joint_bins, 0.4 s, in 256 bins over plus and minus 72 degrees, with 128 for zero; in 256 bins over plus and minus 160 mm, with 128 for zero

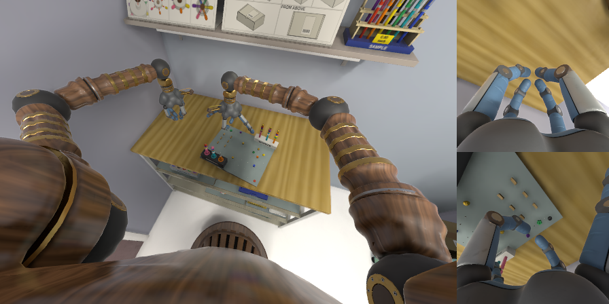R joints 4 79 -93 69 81 -83 81, 725 131 932, -2 0 -100, 97 -26 -1, 20, tips 0 -20 163, 146 0 158, 0 20 162, -146 0 158. L joints 61 84 -98 89 84 -81 101, 715 444 961, 0 0 -100, -32 -95 0, 19, tips 0 20 179, 20 0 179, 0 -19 179, -19 0 179. Torso joints 388. Base. Camera 107 17 1619, 53 10 -84, 19 -98 0

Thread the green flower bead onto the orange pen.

124 122 127 113 126 134 126 27 128 128 128 128 128 128 128 128 128 128 128 128 128 128 128 128 128 128 128 25 128 128 128 128 128 128 128 128 128 128 128 128 128 128 128 128
